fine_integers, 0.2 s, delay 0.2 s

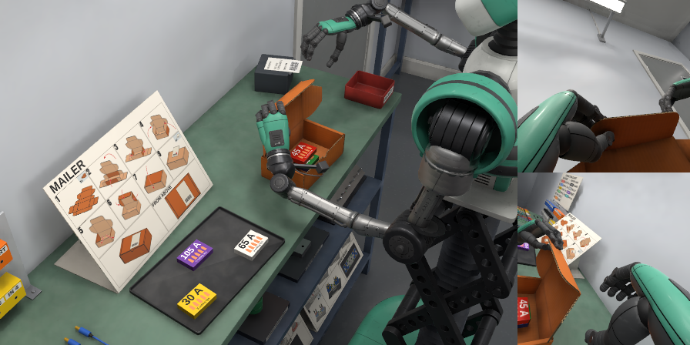R 509 -172 1120, 18 48 -86, 56 67 49, 58, tips 15 10 124, 21 83 125, 4 84 125, -13 84 122, -27 86 109. L 504 64 1093, 57 -82 -11, -18 0 -98, 0, tips 19 -45 122, 21 -57 126, 2 -52 126, -13 -50 121, -27 -49 109. Base. Camera -184 1241 2043, 41 -64 -65, -85 -53 -1
50884,-17243,112005,9707,28553,8261,5820,1505,1036,12420,2109,8342,12541,387,8371,12515,-1279,8378,12158,-2719,8588,10917,50351,6416,109277,-7878,19841,-18689,0,1885,-4492,12216,2060,-5698,12619,225,-5246,12587,-1262,-4960,12138,-2720,-4899,10948,0,0,0

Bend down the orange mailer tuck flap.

51074,-17186,111929,9718,28570,8255,5808,1490,1091,12419,2107,8396,12557,397,8424,12518,-1280,8361,12157,-2717,8570,10920,50493,6482,107036,-4220,17724,-18585,52,1372,-6727,11044,1913,-3222,11447,499,-3795,11834,-1137,-4328,11821,-2723,-4955,10942,-4,6,2
